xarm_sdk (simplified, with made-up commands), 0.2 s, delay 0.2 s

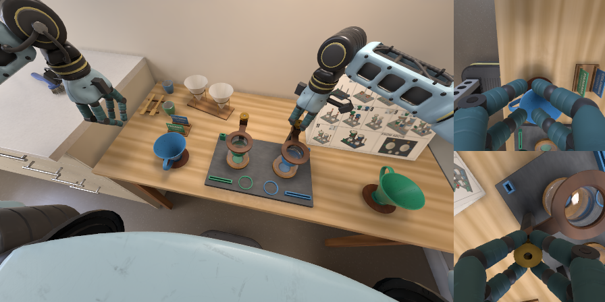R 511 -145 959, 0 0 -100, -86 51 0, 2, tips 19 -10 130, 19 8 130, -19 8 130, -19 -10 130. L 364 383 1020, -1 0 -100, 100 -1 -1, 3, tips 19 10 131, 19 -10 131, -19 -10 131, -19 10 131. Base. Head 12 57. Camera 122 15 1341, 53 11 -84, 20 -98 0
right.set_servo_cartesian([511.5, -145.2, 958.8, -179.8, -0.2, -120.6])
right.set_gripper_position(12)
right.move_thumb(18.7, -9.8, 130.4)
right.move_index(18.6, 8.0, 130.1)
right.move_middle(-18.6, 8.5, 130.0)
right.move_ring(-18.6, -10.0, 130.1)
left.set_servo_cartesian([364.2, 382.7, 1019.9, -179.7, -0.1, 89.7])
left.set_gripper_position(25)
left.move_thumb(18.8, 9.8, 131.1)
left.move_index(18.6, -9.7, 130.8)
left.move_middle(-18.6, -9.9, 130.6)
left.move_ring(-18.6, 10.1, 131.1)
base.move(0.0, 0.0, 0.0)
head.move(11.6, 57.4)

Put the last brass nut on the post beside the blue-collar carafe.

right.set_servo_cartesian([511.1, -145.2, 958.9, -179.7, -0.3, -182.9])
right.set_gripper_position(0)
right.move_thumb(18.7, -7.3, 129.4)
right.move_index(18.6, 4.4, 128.5)
right.move_middle(-18.6, 3.8, 128.6)
right.move_ring(-18.6, -5.3, 128.5)
left.set_servo_cartesian([364.1, 382.9, 1019.9, -179.7, -0.1, 89.7])
left.move_index(18.6, -10.0, 130.9)
left.move_ring(-18.6, 9.5, 131.2)
base.move(0.1, -0.1, 0.0)
